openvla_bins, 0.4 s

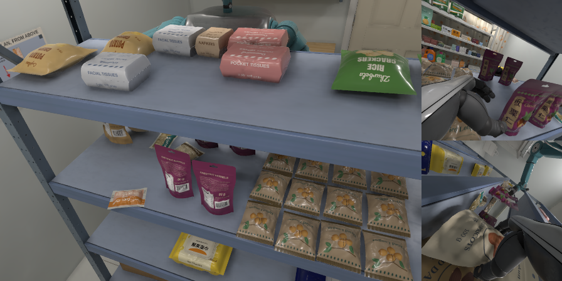R -300 -122 1127, -33 69 -65, 94 15 -32, 68, tips 16 4 124, 21 86 125, 4 87 125. L 188 -10 982, -78 23 58, 37 -59 72, 56, tips 15 -11 124, 22 -82 125, 4 -82 125. Base. Camera 1814, -8 -79 -61

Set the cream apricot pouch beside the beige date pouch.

87 133 149 121 139 139 176 128 128 128 128 128 128 128 128 128 128 128 128 128 128 128 149 128 128 128 128 128 128 128 128 128 128 128 128
